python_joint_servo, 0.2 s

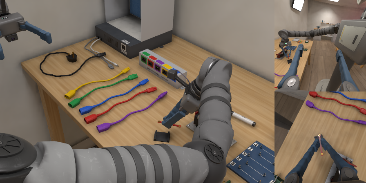R joints 63 34 -60 64 -121 108 -118, 610 -197 70, -15 47 -87, 95 30 0, 4. L joints 26 36 -2 113 -84 109 -84, 379 147 352, -29 -96 -7, -96 29 -2, 124. Camera -52 -549 756, 65 47 -60, 58 -81 -1
right.servo_j([1.099, 0.591, -1.039, 1.119, -2.118, 1.892, -2.061])
right.gripper.move(0.004)
left.servo_j([0.454, 0.623, -0.038, 1.976, -1.460, 1.910, -1.470])
left.gripper.move(0.124)

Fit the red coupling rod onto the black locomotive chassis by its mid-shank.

right.servo_j([1.123, 0.632, -0.985, 1.092, -2.116, 1.875, -1.934])
right.gripper.move(0.000)
